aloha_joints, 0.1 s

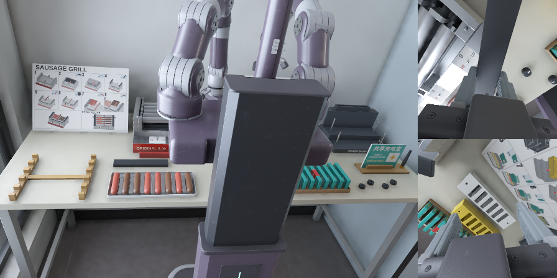R joints 0 31 22 87 0 39 -60, 492 -188 1101, 0 0 -100, 87 -50 0, 94. L joints -26 37 28 101 0 15 -33, 381 30 996, 0 0 -100, -86 -51 0, 35. Torso joints 885. Base. Camera -726 242 1610, 83 -16 -53, -12 -99 10
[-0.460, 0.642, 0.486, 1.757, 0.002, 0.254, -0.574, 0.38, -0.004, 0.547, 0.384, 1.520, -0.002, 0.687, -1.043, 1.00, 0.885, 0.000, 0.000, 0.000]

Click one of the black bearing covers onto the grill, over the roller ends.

[-0.438, 0.682, 0.437, 1.675, 0.001, 0.341, -0.420, 0.00, -0.004, 0.547, 0.384, 1.520, -0.003, 0.687, -1.043, 1.00, 0.885, 0.000, 0.000, 0.000]
